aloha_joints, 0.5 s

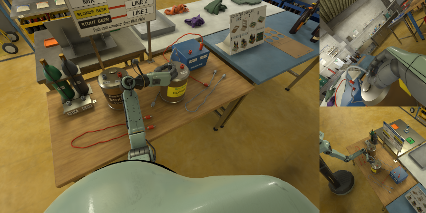R joints 16 25 91 -76 -81 146, 622 -405 282, 57 -80 -18, -81 -58 -1, 15, tips 18 38 148, 31 71 150, 8 73 150, -13 51 67. Torso joints 577. Base. Head -30 54. Camera 93 -36 798, 51 -29 -81, -50 -87 0
[0.282, 0.436, 1.592, -1.321, -1.418, 2.540, 0.13, 0.018, 0.038, 0.148, 0.031, 0.071, 0.150, 0.008, 0.073, 0.150, -0.013, 0.051, 0.067, 0.577, 0.000, 0.000, 0.000, -0.524, 0.944]

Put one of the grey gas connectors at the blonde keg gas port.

[0.284, 0.435, 1.553, -1.326, -1.408, 2.576, 0.00, 0.021, 0.070, 0.136, 0.028, 0.055, 0.144, 0.007, 0.057, 0.143, -0.013, 0.051, 0.067, 0.577, 0.000, 0.000, 0.000, -0.524, 0.944]
